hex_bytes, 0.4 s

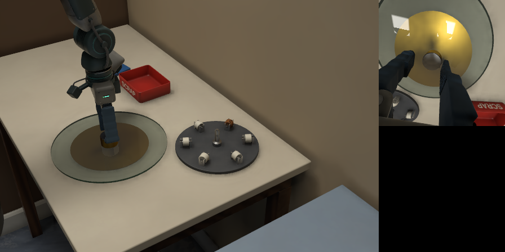R -228 730 1034, 0 100 -1, -35 1 94, 58. Base. Camera 777, -1 58 82, 100 2 0

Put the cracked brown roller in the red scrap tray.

48F72D6437E980758E9E3800800800
